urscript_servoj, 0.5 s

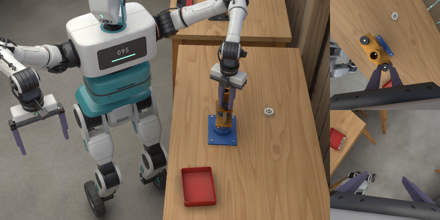R joints -31 138 40 66 127 -104 10, 472 -407 1193, 0 0 -100, 0 -100 0, 128. L joints 134 48 -128 99 -63 84 160, 457 288 1033, 0 0 -100, 86 52 0, 27. Torso joints 346. Camera 1532 -492 2301, -64 31 -70, 45 89 -2
servoj([-0.5399, 2.4044, 0.7063, 1.1495, 2.2201, -1.8176, 0.1696]) # right
rq_move(0) # right
servoj([2.3439, 0.8453, -2.2378, 1.7234, -1.0994, 1.4691, 2.8003]) # left
rq_move(200) # left
set_torso([0.346])

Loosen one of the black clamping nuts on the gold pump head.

servoj([2.3477, 0.8417, -2.2458, 1.7260, -1.0960, 1.4622, 2.8971]) # left
rq_move(178) # left
